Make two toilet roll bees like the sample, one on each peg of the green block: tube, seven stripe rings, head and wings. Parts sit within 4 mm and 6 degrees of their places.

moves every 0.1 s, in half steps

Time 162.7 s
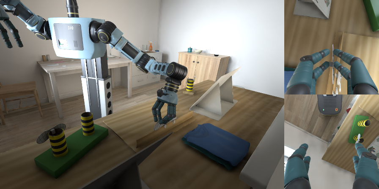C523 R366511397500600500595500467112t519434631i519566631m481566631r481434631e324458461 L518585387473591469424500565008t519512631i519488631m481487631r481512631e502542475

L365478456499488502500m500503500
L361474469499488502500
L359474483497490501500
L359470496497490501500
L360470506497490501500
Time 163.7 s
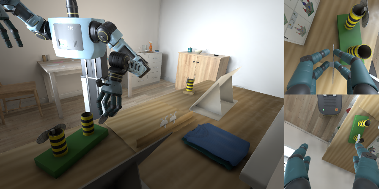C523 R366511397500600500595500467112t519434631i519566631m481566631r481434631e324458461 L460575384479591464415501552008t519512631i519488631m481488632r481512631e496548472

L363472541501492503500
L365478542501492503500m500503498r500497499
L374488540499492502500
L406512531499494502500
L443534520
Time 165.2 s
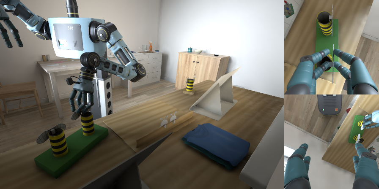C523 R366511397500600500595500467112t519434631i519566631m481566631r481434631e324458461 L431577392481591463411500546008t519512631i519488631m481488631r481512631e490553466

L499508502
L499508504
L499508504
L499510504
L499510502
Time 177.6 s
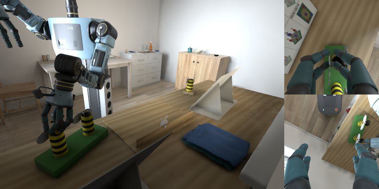C523 R366511397500600500595500467112t519434631i519566631m481566631r481434631e324458461 L425575355480591462411500546007t519512631i519488631m481488631r481512632e435559444

L499510502r500497499
L499510502
L497508503
L497506503
L497506503r500497498
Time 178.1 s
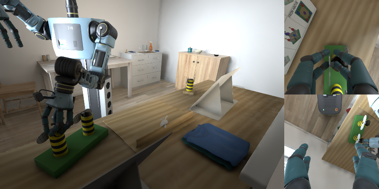C523 R366511397500600500595500467112t519434631i519566631m481566631r481434631e324458461 L425577355480591462411500546007t519512631i519488631m481488631r481512632e435560445

L499506504
L499508502m500504499
L501510503
L501512503
L499510502
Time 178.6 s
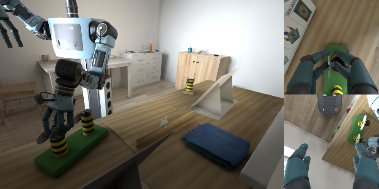C523 R366511397500600500595500467112t519434631i519566631m481566631r481434631e324458461 L425580355480591462411500546007t519512631i519488631m481488631r481512631e435560446

L497506503
hold
L497502503
L499502504
Lm500503499
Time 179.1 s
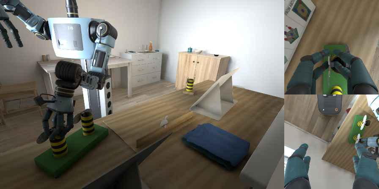C523 R366511397500600500595500467112t519434631i519566631m481566631r481434631e324458461 L425581355480591462411500546007t519512631i519488631m481488631r481512631e435561446

Lr500496499
hold
hold
hold
hold
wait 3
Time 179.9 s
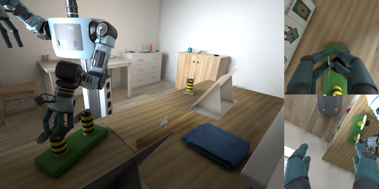C523 R366511397500600500595500467112t519434631i519566631m481566631r481434631e324458461 L425581355481591462411500546007t519512631i519488631m481488631r481512631e435561447

Lt500506500i500494500m500497499r500503500
Lm500496499r500504500
Lm500495499r500504500
Lm500496500r500504500
Lm500498501
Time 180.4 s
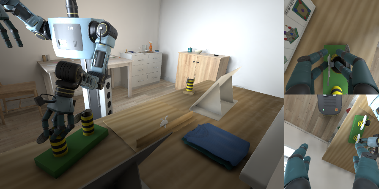C523 R366511397500600500595500467112t519434631i519566631m481566631r481434631e324458461 L425581355480591462411500546019t519518631i519483631m481483630r481517631e435561447

hold
hold
L499486502t500508500i500492500m500491500r500509500
L499474502t500520500i500480500m500479500r500520500
L499464502t500522500i500477500m500477500r500522500
L499462504
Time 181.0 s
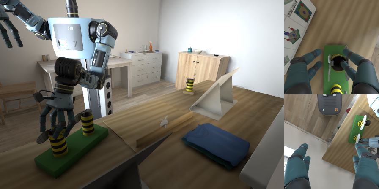C523 R366511397500600500595500467112t519434631i519566631m481566631r481434631e324458461 L425577355481591462411500546057t519538631i519464632m481464632r481536631e435560446

L498472506
L495484509r500504500
L495494511503500499500
L494498513
L496500513
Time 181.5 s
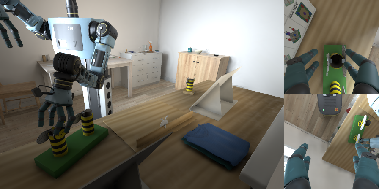C523 R366511397500600500595500467112t519434631i519566631m481566631r481434631e324458461 L424574357481591463411500546067t519541631i519458631m481459631r481541631e434560445

L496500513
L496500513
L495498511
L494498513
L494500513
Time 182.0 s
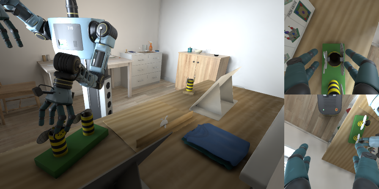C523 R366511397500600500595500467112t519434631i519566631m481566631r481434631e324458461 L423575358481591463411500546067t519541631i519458631m481458631r481541631e434560447

L494500513502500501500
L496500513
L496498513
L496502513
L495514509
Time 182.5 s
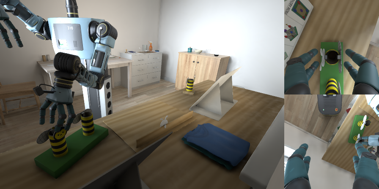C523 R366511397500600500595500467112t519434631i519566631m481566631r481434631e324458461 L422575361481591464411500546067t519541631i519458631m481458631r481541631e433561448

L498530506
L499540504501500498500
L499540502
L499528502
hold
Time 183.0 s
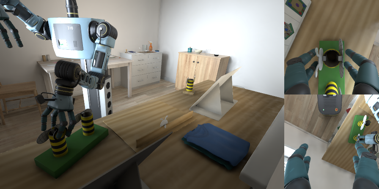C523 R366511397500600500595500467112t519434631i519566631m481566631r481434631e324458461 L422582361482592464411500546067t519541631i519458631m481458631r481541631e433562451

hold
Lt500495500i500504500m500505500r500495500
hold
Lt500495500i500504500
Lt500495500i500505500m500505500r500495500
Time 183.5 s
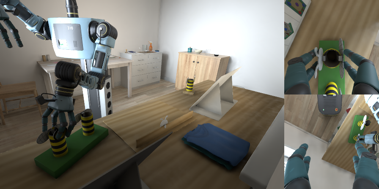C523 R366511397500600500595500467112t519434631i519566631m481566631r481434631e324458461 L422583361482592464411500546058t519536631i519462631m481463631r481537631e434562452

Li500505500
Lt500499500i500502500m500502500r500498500
Lt500495499i500507499m500508499r500492499
Lt500498499i500503499m500503499r500497499
Lt500495499i500508499m500508499r500492499
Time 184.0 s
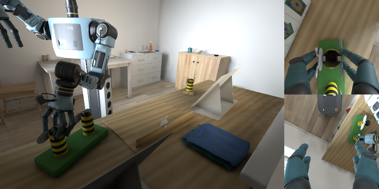C523 R366511397500600500595500467112t519434631i519566631m481566631r481434631e324458461 L422583361482592464411500546050t519533631i519466631m481467631r481533631e434562451

Lt500494500i500510499m500510499r500490499
Lt500496500i500506499m500506499r500494499
Lt500499500i500501500m500501500r500498500
Lt500502500i500498500m500498500r500502500
Lt500504500i500496500m500496500r500504500
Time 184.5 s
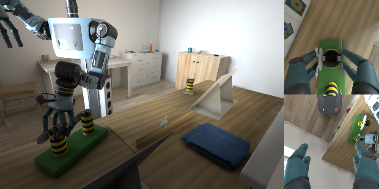C523 R366511397500600500595500467112t519434631i519566631m481566631r481434631e324458461 L422583361482592464411500546052t519534631i519465631m481465631r481534631e434562451

Lt500506500i500495500m500495500r500506500
Lt500507500i500494500m500494500r500507500
Lr500505500
hold
Li500499500
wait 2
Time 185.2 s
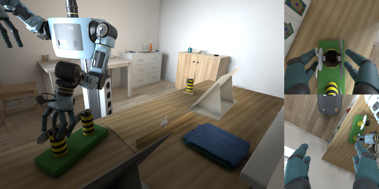C523 R366511397500600500595500467112t519434631i519566631m481566631r481434631e324458461 L422583361482592464411500546065t519541631i519459631m481459631r481541631e434562451

L499470502
L499440502
L501402503500494500500e496480459
L508388507500486500500
L538416520500464500500
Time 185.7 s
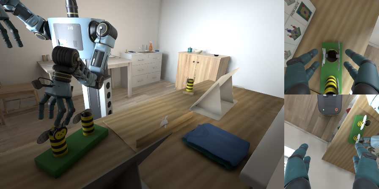C523 R366511397500600500595500467112t519434631i519566631m481566631r481434631e324458461 L422570361482591463410500544065t519541631i519459631m481459631r481541631e433560446

L572462537500442500500
L598500548500426500500
L613516554500420500500t500494500i500506500m500506500r500494500
L615520555500418500500t500488500i500512500m500512500r500488500
L617522555500418500500t500488500i500512500m500512500r500488500
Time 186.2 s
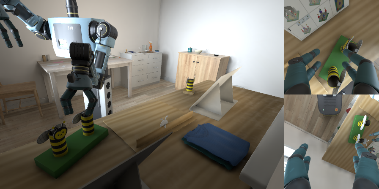C523 R366510397500600500595500467112t519434631i519566631m481566631r481434631e324458461 L444567371503591459400499491051t519533631i519466631m481466631r481534631e432563453

L617524555501416498500t500488500i500512500m500512500r500488500
L615524553501416498500t500498500i500503500m500503500r500497500e506510529
L617524555501416496500t500494499i500509498m500509498r500491498
L617522554501418498500t500499500i500502500m500502500r500498500
L617522554501418498500t500495499i500506499m500506499r500493499
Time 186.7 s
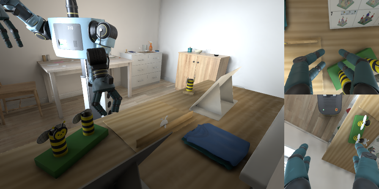C523 R366511397500600500595500467112t519434631i519566631m481566631r481434631e324458461 L469572382525591468423499437032t519524631i519476631m481476631r481524631e433565459

L617522554501418498500t500499501i500501501m500501501r500499501
L617522554501416496500t500498499i500504499m500504499r500496499
L617524554501416496500t500501500i500500501m500500501r500500501e519500479
L617522554501416498500t500500501m500499500r500501500e527498473
L617522554501418498500t500500501
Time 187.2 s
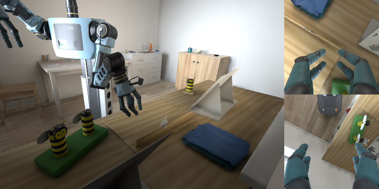C523 R366511397500600500595500467112t519434631i519566631m481566631r481434631e324458461 L491576392539591486466500406029t519523631i519478631m481478631r481522631e435564456

L619520554501418498500i500499500m500499500
L620522552501418496500e525482441
L620522552501416496500e530476432
L618522552501418498500e530466424
L614528552501418498500e538458420
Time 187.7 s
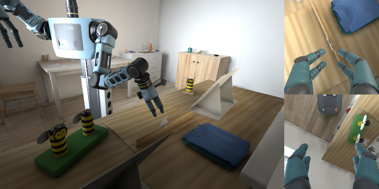C523 R366511397500600500595500467112t519434631i519566631m481566631r481434631e324458461 L516581403540591510525500403030t519523631i519477631m481477631r481523631e442561444

L605536547501420498500e544456426
L575550536501434498500e539468449
L543554522501452498500
L515540511501474498500
L505522506
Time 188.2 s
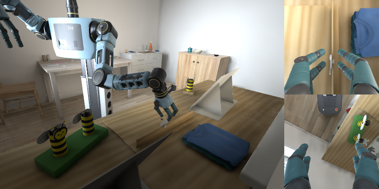C523 R366511397500600500595500467112t519434631i519566631m481566631r481434631e324458461 L531591410532591527564501423030t519523631i519477631m481477631r481523631e449555434

hold
L499500502
hold
hold
L500512500t500495500i500505500m500504500r500496500
L501526498
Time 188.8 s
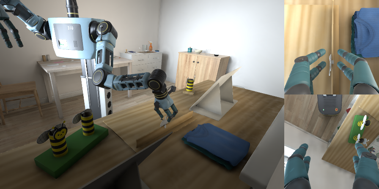C523 R366511397500600500595500467112t519434631i519566631m481566631r481434631e324458461 L531592409532591527565500424025t519520631i519479631m481479631r481522631e449555434

L501538498m500504500r500496500
L501540498t500496499i500505499m500505499r500495499
L498538499t500499500i500501500m500501500r500498500
L497532501
L497520503t500501500
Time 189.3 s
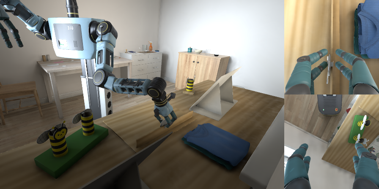C523 R366511397500600500595500467112t519434631i519566631m481566631r481434631e324458461 L531601409532591528565500424018t519517631i519483631m481482631r481518631e450555436

Lt500501500
hold
L499498502t500495500i500505500m500504500r500496500
Lt500495500
Lt500495500i500505500r500496500
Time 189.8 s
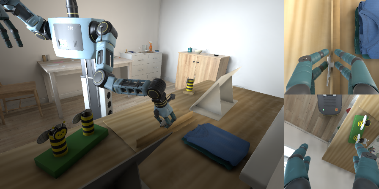C523 R366511397500600500595500467112t519434631i519566631m481566631r481434631e324458461 L531601409532591527565500424011t519514631i519486631m481485631r481515631e450556436

Lt500499500i500501500m500500501r500499500
Lt500496498i500506498m500505498r500495498
Lt500499500i500501500m500503500r500498500
Lt500497499i500504499m500504499r500496499
Lt500495498i500507497m500507497r500493497
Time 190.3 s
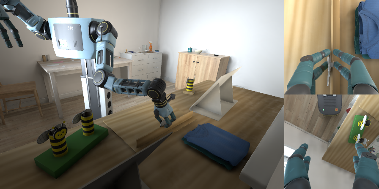C523 R366511397500600500595500467112t519434631i519566631m481566631r481434631e324458461 L531601409532591527565500424005t519511630i519489630m481487631r481512630e450556436

Lt500501501i500499501m500501501r500500501
Lr500500501
hold
hold
Lt500501500
L499484502501502498500i500499500
